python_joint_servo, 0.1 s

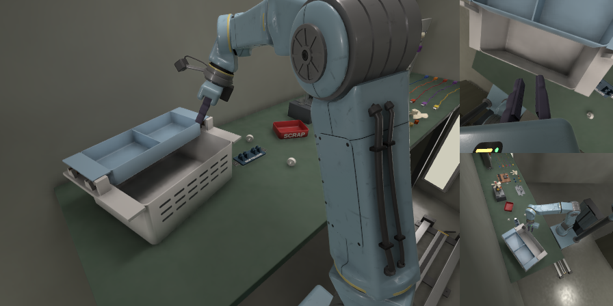R joints -11 15 -31 91 7 91 81, 538 -32 1125, 18 39 -90, 71 -69 -15, 20. Torso joints 442. Base. Camera 63 280 1387, 64 -54 -55, -64 -77 0
arm.servo_j([-0.184, 0.262, -0.537, 1.580, 0.125, 1.586, 1.421])
arm.gripper.move(0.020)
torso.move(0.442)
base.move(0.000, 0.000, 0.000)

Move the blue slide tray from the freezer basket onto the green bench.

arm.servo_j([-0.139, 0.297, -0.484, 1.543, 0.180, 1.652, 1.254])
